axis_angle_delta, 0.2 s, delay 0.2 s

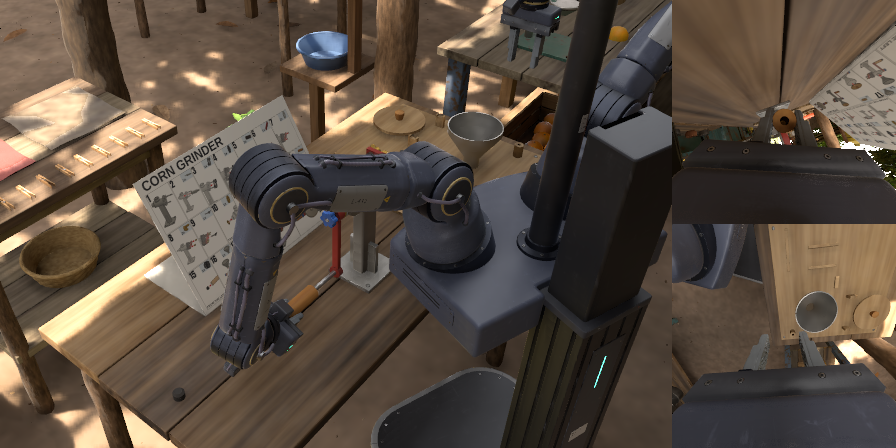R 316 -235 1149, 0 0 -100, 94 35 0, 42. L 167 430 861, 52 -67 -53, 85 32 42, 27. Base. Camera -682 829 1856, 66 -39 -64, -52 -86 -1

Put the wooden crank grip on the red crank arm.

right position: 0.0 0.0 0.0
left position: 1.5 -4.3 -0.1; rotation: 0.88 0.45 -0.16 0.2; gripper: 0.1
base: 0.0 0.0 0.0
